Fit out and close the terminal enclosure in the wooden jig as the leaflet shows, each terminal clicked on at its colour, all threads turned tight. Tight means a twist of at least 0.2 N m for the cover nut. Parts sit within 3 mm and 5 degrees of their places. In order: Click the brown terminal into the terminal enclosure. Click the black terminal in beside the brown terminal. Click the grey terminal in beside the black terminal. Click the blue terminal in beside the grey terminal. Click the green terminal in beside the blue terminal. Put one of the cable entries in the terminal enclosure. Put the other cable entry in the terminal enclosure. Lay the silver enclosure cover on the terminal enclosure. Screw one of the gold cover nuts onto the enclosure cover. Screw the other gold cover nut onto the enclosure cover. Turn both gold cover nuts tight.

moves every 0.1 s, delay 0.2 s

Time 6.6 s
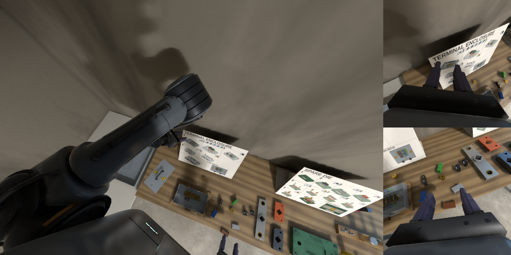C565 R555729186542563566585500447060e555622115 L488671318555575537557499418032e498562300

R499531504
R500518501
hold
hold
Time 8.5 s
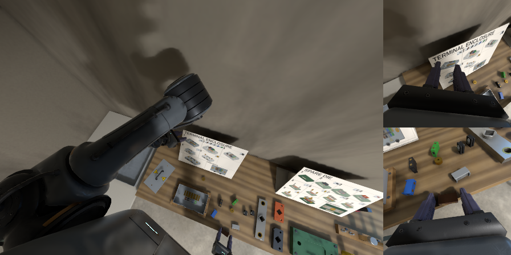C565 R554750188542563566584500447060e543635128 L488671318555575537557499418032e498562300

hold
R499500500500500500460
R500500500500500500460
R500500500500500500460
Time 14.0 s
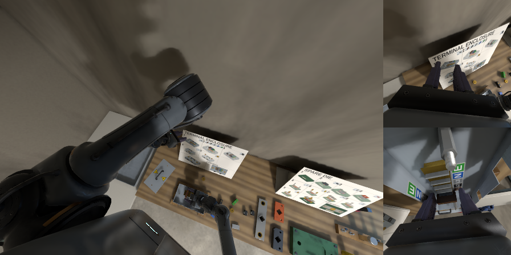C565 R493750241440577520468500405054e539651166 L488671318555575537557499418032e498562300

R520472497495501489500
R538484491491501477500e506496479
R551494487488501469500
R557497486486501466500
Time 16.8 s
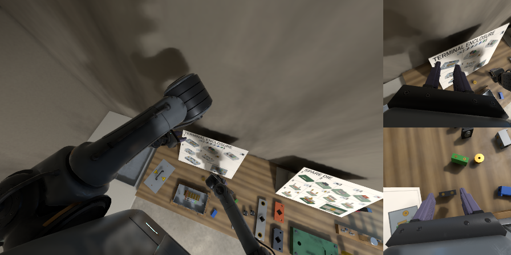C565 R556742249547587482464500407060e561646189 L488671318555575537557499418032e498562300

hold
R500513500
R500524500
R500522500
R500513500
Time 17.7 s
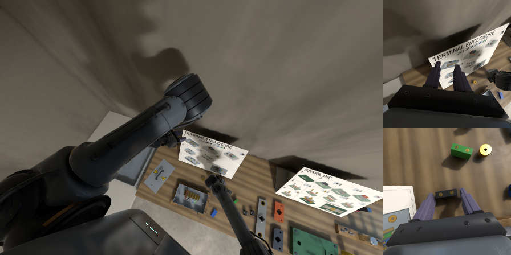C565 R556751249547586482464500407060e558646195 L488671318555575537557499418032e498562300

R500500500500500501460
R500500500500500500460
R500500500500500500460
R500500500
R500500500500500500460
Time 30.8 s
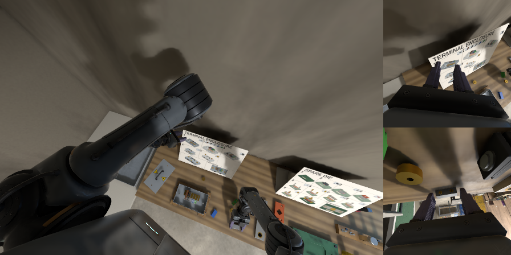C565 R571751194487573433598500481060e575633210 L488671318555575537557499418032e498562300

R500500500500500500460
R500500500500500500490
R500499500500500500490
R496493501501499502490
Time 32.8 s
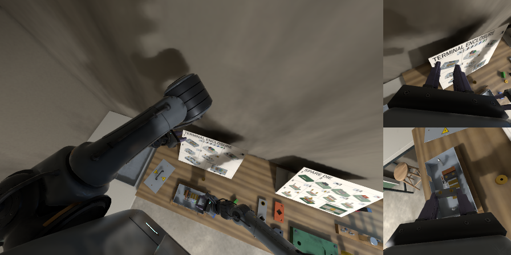C565 R509734233436575514541519589045e594625190 L488671318555575537557499418032e498562300

R490524506509497502500
R497526502
R499516500
hold
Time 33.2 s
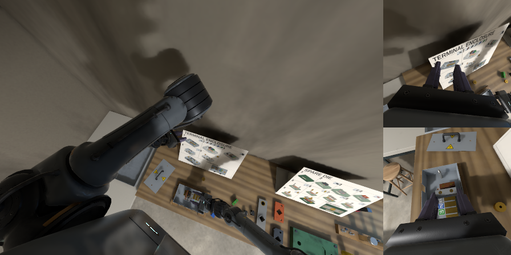C565 R502742238430568524533500594045e585633192 L488671318555575537557499418032e498562300

hold
hold
R500506500500499500500
R501512501
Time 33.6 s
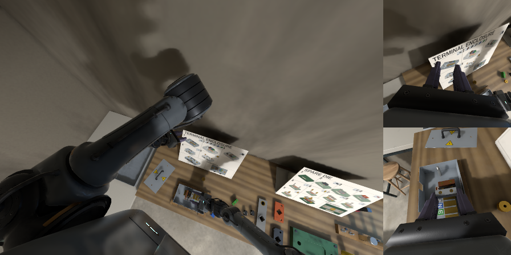C565 R502743238431568524533500594045e584634192 L488671318555575537557499418032e498562300

R500513501
R500510500500500499500
R500507500
R501506500
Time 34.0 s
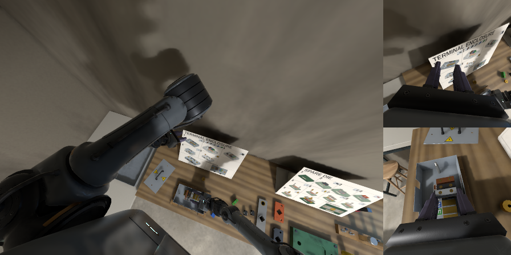C565 R502748238430568524532500595045e581636193 L488671318555575537557499418032e498562300

R500505500
R500503500
R501503500
R501505500
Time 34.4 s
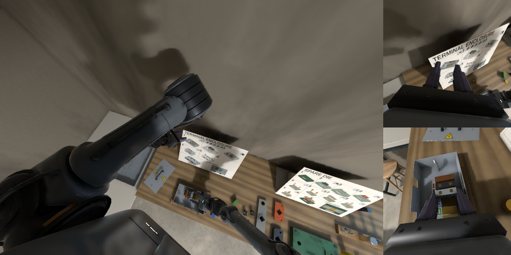C565 R502750238430568524532500595045e579637194 L488671318555575537557499418032e498562300

R501506499
hold
R500502499
R500499499
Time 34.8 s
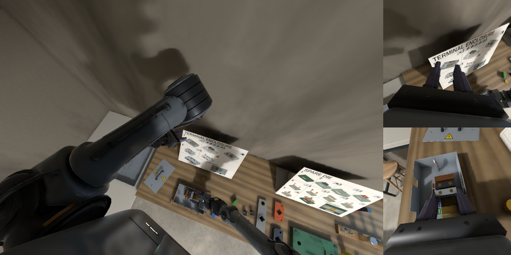C565 R502750239430567524532500595045e578637194 L488672318555575537557499418032e498562300

R500498499
hold
hold
hold
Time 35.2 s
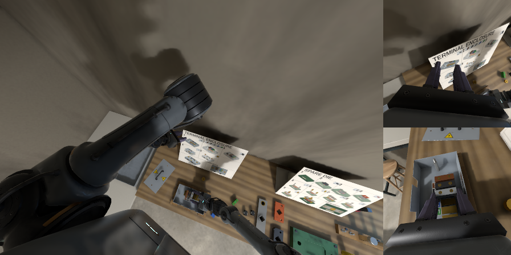C565 R502750238431568524532500595045e579637194 L488671318555575537557499418032e498562300

R500500500
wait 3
R500500500500500500510
R500500500500500500506
hold
hold
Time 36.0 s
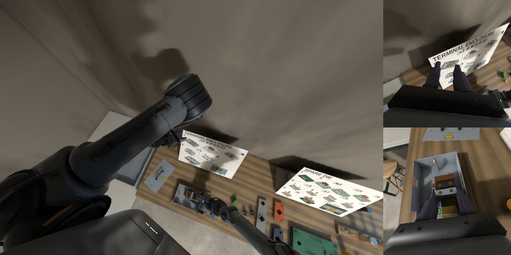C565 R502750238430568524532500595045e579637194 L488671318555575537557499418032e498562300

hold
R501500500
R501493499
R503477498500501500500
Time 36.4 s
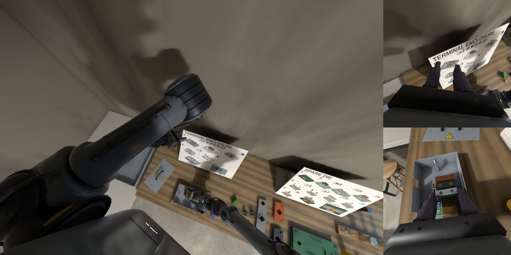C565 R502750238431568524532500595051e579637194 L488671318555575537557499418032e498562300

R511470493500503500500
R526480482500507500500
R537492473501510501500
R542498468501512502500
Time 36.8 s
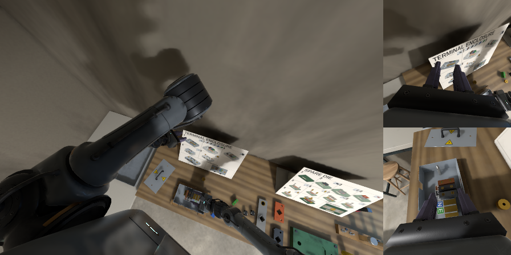C565 R504742237431568525534500594051e586633190 L488671318555575537557499418032e498562300

R543499468501513503500
R543498468502512503500
R541501470502511502500
R534507476501510502500
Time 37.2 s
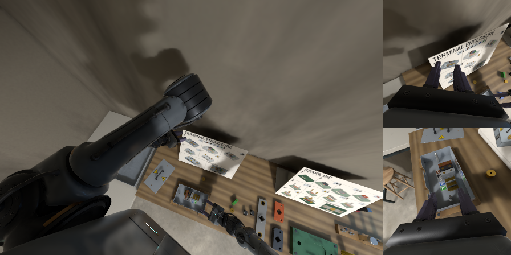C565 R524739223436566539552500586051e596625169 L488671318555575537557499418032e498562300

R523509484501507502500
R511506492
hold
hold
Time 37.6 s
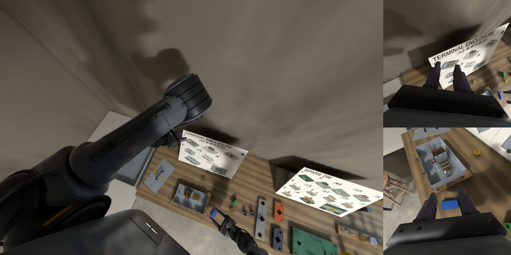C565 R537742213439563548562500579051e596624162 L488671318555575537557499418032e498562300

R499500500
hold
R500501500500500500509
R500510500500501501500
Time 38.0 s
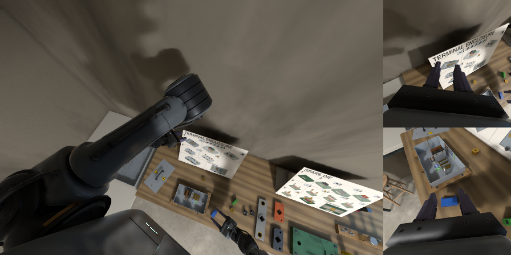C565 R537742213439563548562500579051e596624162 L488671318555575537557499418032e498562300

R499521500500502501500
R498521500
R499514500
R502507500
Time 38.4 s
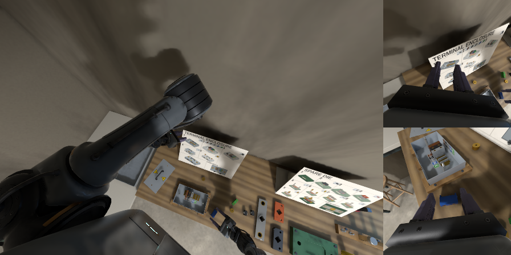C565 R537748213439563549563500577060e592627163 L488671318555575537557499418032e498562300

hold
hold
R500500500500500500460
R500500500500500500460
R500500500500500500460
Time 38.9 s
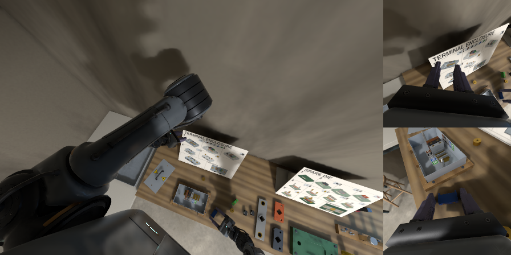C565 R537750213440563549563500577060e589630164 L488671318555575537557499418032e498562300

R500500500500500500460
R500500500500500500490
R500500500500500500490
R500499500500500500490
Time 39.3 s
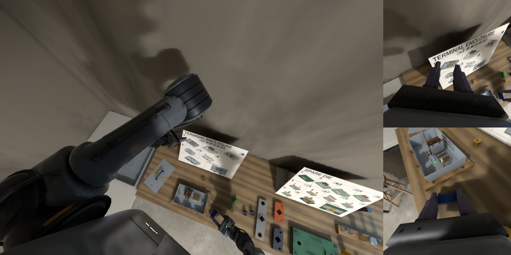C565 R537750213440563549563500577045e589630164 L488671318555575537557499418032e498562300

R498487502496503502500
R495473504491508506500
R492474508482516512500
R486483511473523517500
R481489514468528520500
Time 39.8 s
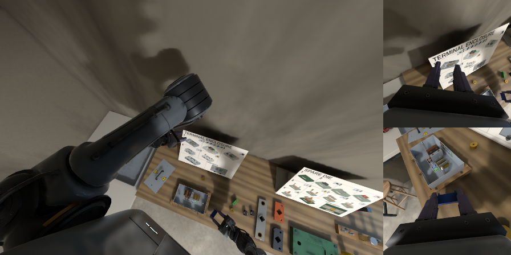C565 R535742215440565547572518567045e595625161 L488671318555575537557499418032e498562300

R481490514467529520500
R483490514467530519500
R483490514467531518500
R482490514467531517500
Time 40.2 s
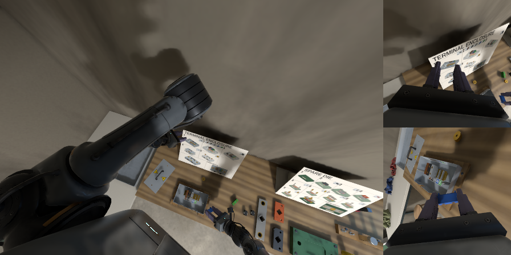C565 R528738220440568541579557521045e594625160 L488671318555575537557499418032e498562300

R482490514467531516500
R483490514466532515500
R483491513466533515500
R482490514467533514500e492509507
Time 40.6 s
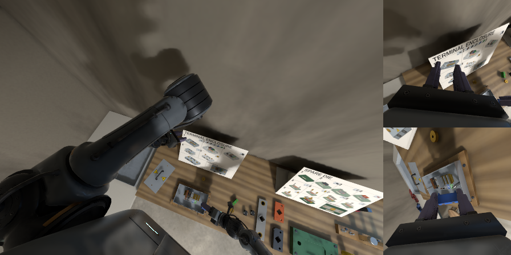C565 R519733227441573533551566445045e591628161 L488671318555575537557499418032e498562300

R482490513467533513500e491510508
R484491514468532511500e489511508
R485494512470530510500e487512508
R487500510475526508500e486512509
